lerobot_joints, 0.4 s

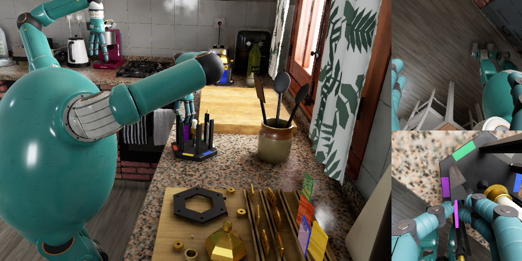R joints 116 39 -87 93 -73 85 -22, 447 -17 108, 0 -8 -100, 14 -99 8, 1, tips 0 -11 145, 12 7 146, -12 7 146. L joints 41 122 11 113 -43 110 -50, 261 354 326, 0 0 -100, 0 -100 0, 126, tips 0 75 145, 12 -74 147, -12 -74 147. Torso joints 466. Base. Camera -215 -996 580, 54 74 -40, 81 -58 3
{"right_j1.pos": 116.3, "right_j2.pos": 38.5, "right_j3.pos": -87.4, "right_j4.pos": 92.9, "right_j5.pos": -73.5, "right_j6.pos": 85.1, "right_j7.pos": -21.7, "right_grip.pos": 1, "right_thumb_x.pos": 0.0, "right_thumb_y.pos": -10.9, "right_thumb_z.pos": 144.6, "right_index_x.pos": 11.5, "right_index_y.pos": 7.2, "right_index_z.pos": 146.2, "right_middle_x.pos": -11.5, "right_middle_y.pos": 7.1, "right_middle_z.pos": 146.5, "left_j1.pos": 40.6, "left_j2.pos": 121.9, "left_j3.pos": 11.2, "left_j4.pos": 113.4, "left_j5.pos": -43.4, "left_j6.pos": 109.6, "left_j7.pos": -50.4, "left_grip.pos": 100, "left_thumb_x.pos": 0.0, "left_thumb_y.pos": 75.1, "left_thumb_z.pos": 145.4, "left_index_x.pos": 11.5, "left_index_y.pos": -74.1, "left_index_z.pos": 146.5, "left_middle_x.pos": -11.5, "left_middle_y.pos": -74.1, "left_middle_z.pos": 146.5, "t1.pos": 466.2, "forward.pos": 0.0, "left.pos": 0.0, "turn_left.pos": 0.0}

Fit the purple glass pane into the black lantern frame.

{"right_j1.pos": 119.9, "right_j2.pos": 39.9, "right_j3.pos": -84.7, "right_j4.pos": 90.9, "right_j5.pos": -69.8, "right_j6.pos": 89.8, "right_j7.pos": -23.5, "right_grip.pos": 16, "right_thumb_x.pos": 0.0, "right_thumb_y.pos": -19.6, "right_thumb_z.pos": 144.5, "right_index_x.pos": 11.5, "right_index_y.pos": 17.9, "right_index_z.pos": 146.1, "right_middle_x.pos": -11.5, "right_middle_y.pos": 18.8, "right_middle_z.pos": 146.3, "left_j1.pos": 40.8, "left_j2.pos": 121.8, "left_j3.pos": 11.2, "left_j4.pos": 113.4, "left_j5.pos": -43.3, "left_j6.pos": 109.7, "left_j7.pos": -50.3, "left_grip.pos": 100, "left_thumb_x.pos": 0.0, "left_thumb_y.pos": 75.1, "left_thumb_z.pos": 145.4, "left_index_x.pos": 11.5, "left_index_y.pos": -74.1, "left_index_z.pos": 146.5, "left_middle_x.pos": -11.5, "left_middle_y.pos": -74.1, "left_middle_z.pos": 146.5, "t1.pos": 466.2, "forward.pos": 0.1, "left.pos": 0.0, "turn_left.pos": 0.0}
